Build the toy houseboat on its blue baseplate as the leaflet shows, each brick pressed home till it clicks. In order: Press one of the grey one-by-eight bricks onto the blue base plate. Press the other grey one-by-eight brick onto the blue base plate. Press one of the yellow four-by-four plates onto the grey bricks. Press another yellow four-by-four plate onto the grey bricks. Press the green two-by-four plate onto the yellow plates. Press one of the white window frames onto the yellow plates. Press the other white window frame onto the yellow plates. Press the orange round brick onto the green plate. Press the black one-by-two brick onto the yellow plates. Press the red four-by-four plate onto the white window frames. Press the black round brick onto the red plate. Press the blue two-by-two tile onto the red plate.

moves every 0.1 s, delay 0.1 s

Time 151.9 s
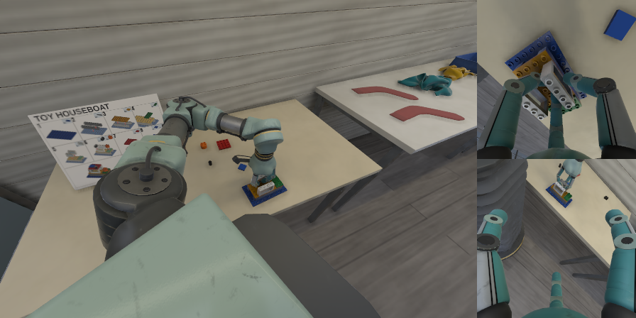C549 R599574253442556559573502568142t500418647i571541647m429541647e621579161 L520629335501600503458498591023t500522646i516491646m485491646e455572359

hold
L499495500i501499500
L499488500t500504500i504498500m496498500
L499475500i504498500m496498500
L497465502501501500500
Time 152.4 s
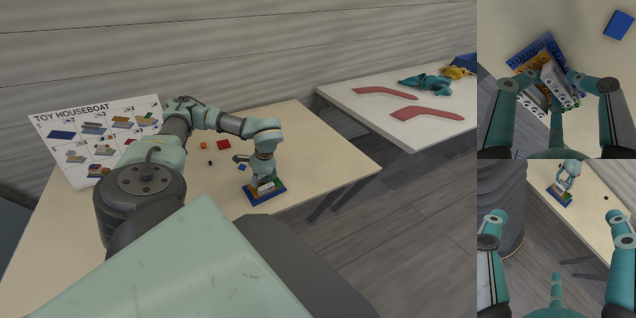C549 R599574253442556559573503568142t500418647i571541647m429541647e621579161 L520627335501600503458498591036t500526647i523487646m477487647e455570360

L484468515505505497500
L468479530509510495500t500501500
L455493542513513495500
L450501547516514496500
L448506547518514498500
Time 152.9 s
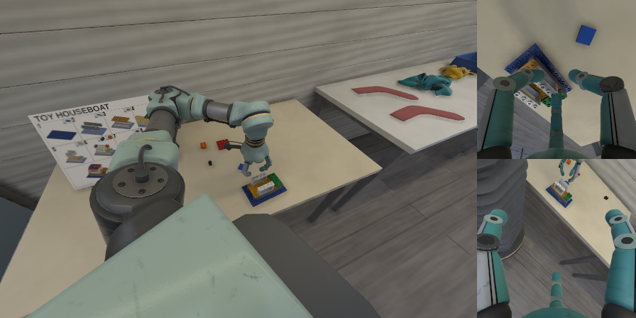C549 R599574253442556559573502569142t500418647i571541647m429541647e621579161 L510618345507599513468490594041t500529647i525486646m475486647e436561357

L447508546519514501500
L446508543517514504500
L445507541513513507500
L444506542504513509500
L444506543495513511500
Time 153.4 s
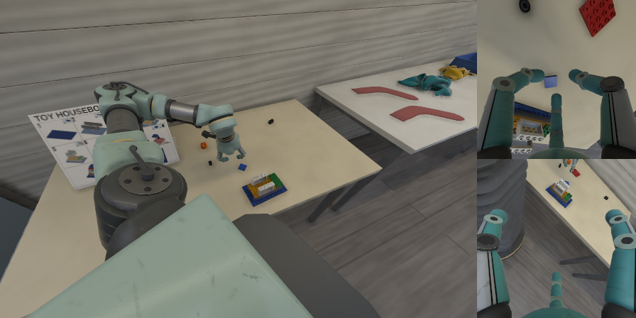C549 R599574253442556559573502568142t500418647i571541647m429541647e621580162 L491621363509594532486469594042t500529647i525486646m475486647e416555347

L445506545488513510500
L446506546484513509500
L447506548483514506500
L450507547483514504500
L459511540485513502500
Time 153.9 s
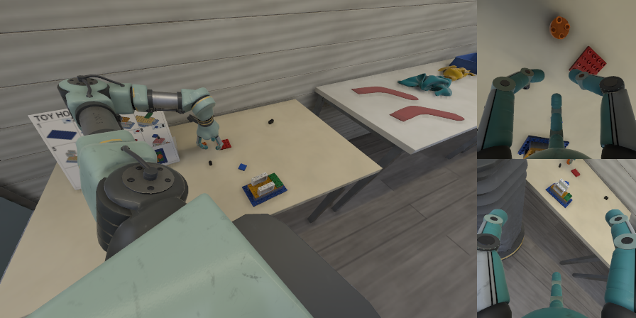C549 R599574254442556559573502568142t500418647i571541647m429541647e622580162 L465625384500599514510486598042t500529647i525486646m475486647e407549340

L470514530488511501500
L483511517492507500500
L491505508
hold
hold
